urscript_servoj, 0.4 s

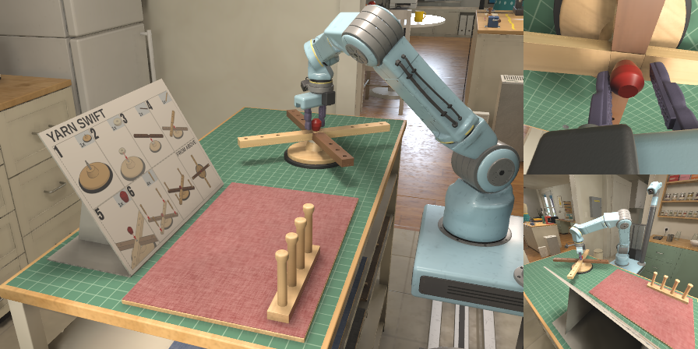R joints -33 43 -80 108 22 83 129, 484 -144 100, 0 0 -100, 58 81 0, 37. Torso joints 454. Base. Camera 152 1213 551, 32 -86 -40, -94 -34 -2
servoj([-0.5761, 0.7447, -1.3913, 1.8930, 0.3777, 1.4410, 2.2565])
rq_move(125)
set_torso([0.454])
set_base([0.000, 0.000, 0.0000])

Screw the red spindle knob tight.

servoj([-0.5470, 0.6960, -1.3234, 1.8840, 0.3382, 1.3992, 2.1068])
